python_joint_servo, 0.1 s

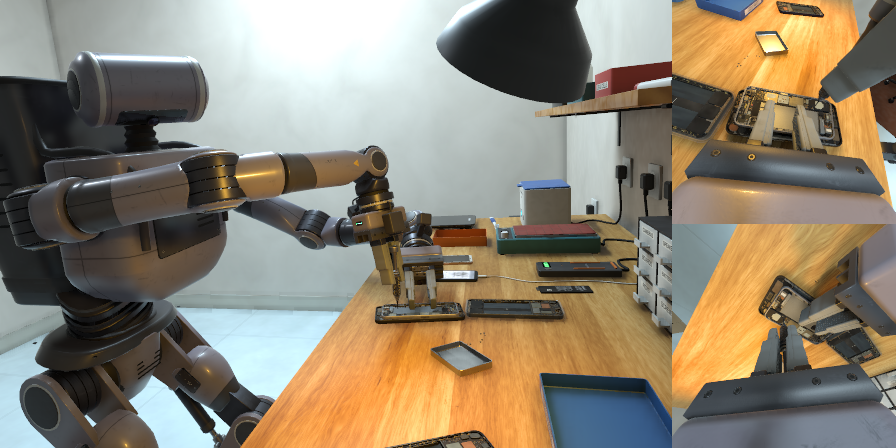R joints 97 -5 -98 51 88 -89 91, 560 -10 80, 18 -14 -97, 58 82 -1, 13. L joints 57 11 -41 52 -87 66 -67, 607 19 26, 15 -86 -49, -99 -17 -1, 28. Torso joints 225. Camera 729 -835 339, -30 94 -18, 95 29 -9
right.servo_j([1.694, -0.084, -1.709, 0.894, 1.528, -1.548, 1.585])
right.gripper.move(0.013)
left.servo_j([0.998, 0.198, -0.711, 0.903, -1.516, 1.150, -1.170])
left.gripper.move(0.028)
torso.move(0.225)

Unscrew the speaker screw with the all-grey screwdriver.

right.servo_j([1.675, -0.183, -1.702, 0.702, 1.528, -1.618, 1.799])
right.gripper.move(0.003)
left.servo_j([0.997, 0.195, -0.717, 0.892, -1.524, 1.150, -1.172])
